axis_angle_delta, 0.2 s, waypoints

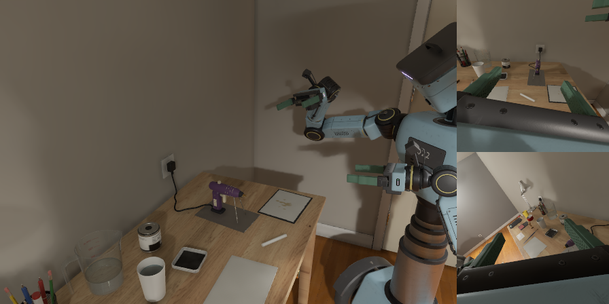R 452 -261 413, 93 34 -13, 30 -91 -28, 110. L 430 68 301, 66 -74 -13, -75 -63 -18, 110. Camera 1012 715 722, -29 -87 -40, -95 32 -3

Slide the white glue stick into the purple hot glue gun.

right position: 1.9 2.0 -3.2; rotation: -0.47 0.88 0.02 3.7; gripper: 7.2
left position: 0.0 0.0 0.0
